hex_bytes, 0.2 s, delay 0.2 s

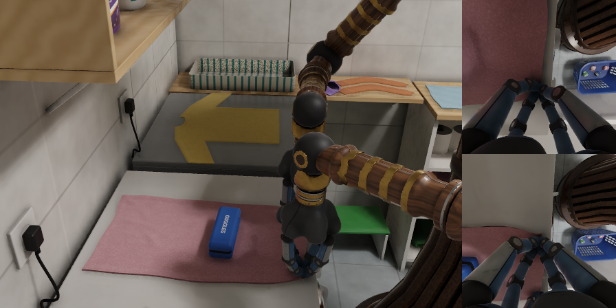R 179 701 977, 0 100 0, 63 0 -78, 0, tips 0 -10 180, 8 0 183, -3 8 181, -17 0 177. L 158 703 770, 0 100 0, 78 0 63, 0, tips 0 7 181, 14 2 178, 0 -12 179, -10 -2 181. Camera 723, 0 48 88, 100 0 0

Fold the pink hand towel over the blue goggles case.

87987A7888008007FFFFF8008008008077FD80C80080080080080080077E87877F8008007FFFFF8008008008107FE80C8008008007F480380E
